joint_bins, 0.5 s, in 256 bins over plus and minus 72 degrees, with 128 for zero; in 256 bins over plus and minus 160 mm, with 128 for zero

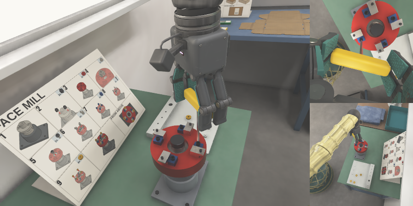R joints 124 12 69 93 -57 -78 33, 695 137 276, 0 0 -100, 61 -79 0, 83. Torso joints 571. Base. Camera 658 434 522, 30 -73 -61, -95 -28 -14

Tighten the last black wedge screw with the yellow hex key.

117 131 142 129 117 118 31 165 128 128 128 128
